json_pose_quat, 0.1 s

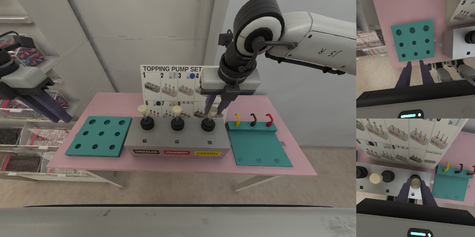R 425 -122 201, 21 -1 -98, -3 -100 0, 32. L 385 384 207, 0 0 -100, -3 -100 0, 28. Base. Head 0 52. Camera 145 0 513, 61 0 -79, 0 -100 0
{"right": {"position": [0.425, -0.122, 0.201], "rotation": [0.002, 0.994, -0.013, 0.105], "gripper": 0.032}, "left": {"position": [0.385, 0.384, 0.207], "rotation": [0.000, 1.000, -0.013, 0.001], "gripper": 0.028}, "base": [0.000, 0.000, 0.000], "head": [0.001, 0.909]}

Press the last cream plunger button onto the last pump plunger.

{"right": {"position": [0.425, -0.123, 0.201], "rotation": [0.002, 0.995, -0.013, 0.102], "gripper": 0.043}, "head": [0.002, 0.909]}
